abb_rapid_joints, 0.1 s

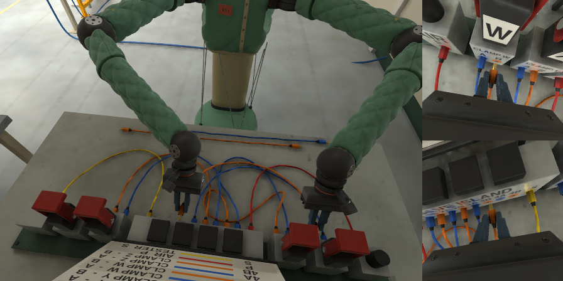R joints 93 24 -103 77 -112 62 -118, 1025 -66 84, 50 -1 -87, -1 -100 1, 17. L joints 96 44 -108 81 -107 55 -130, 1016 337 79, 50 3 -87, 7 -100 0, 17. Torso joints 618. Base. Camera 1254 54 764, -59 -8 -81, -15 99 1
T_ROB_R: MoveAbsJ [93.2,24.0,-103.4,77.0,-111.5,62.4,-118.3], vmax, fine, tool0;
T_ROB_R: g_MoveTo 16.9;
T_ROB_L: MoveAbsJ [95.8,43.5,-107.7,81.5,-107.3,55.2,-129.8], vmax, fine, tool0;
T_ROB_L: g_MoveTo 16.9;
Set_torso [618.5];
Set_base [0.0,0.0,0.0];

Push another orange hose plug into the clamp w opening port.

T_ROB_R: MoveAbsJ [92.2,23.8,-103.4,76.6,-112.2,60.4,-119.5], vmax, fine, tool0;
T_ROB_R: g_MoveTo 0.1;
T_ROB_L: MoveAbsJ [95.2,43.2,-108.5,80.9,-107.0,52.9,-131.7], vmax, fine, tool0;
T_ROB_L: g_MoveTo 0.0;
Set_torso [617.6];
